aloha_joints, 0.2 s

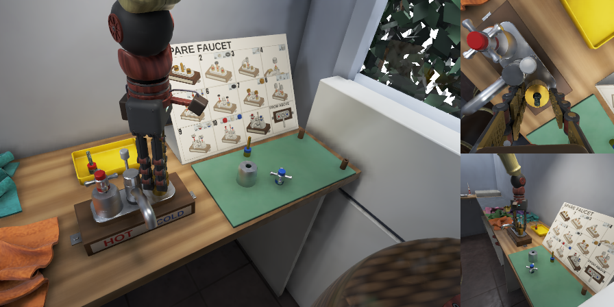R joints -33 21 40 91 0 27 -43, 477 288 966, 0 0 -100, 97 -24 0, 40. Torso joints 380. Camera 57 256 1350, 76 -20 -62, -19 -98 9
[-0.574, 0.363, 0.703, 1.589, -0.006, 0.480, -0.748, 0.30, 0.380]

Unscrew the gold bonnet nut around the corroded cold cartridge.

[-0.574, 0.361, 0.704, 1.590, -0.006, 0.471, -0.922, 0.25, 0.380]
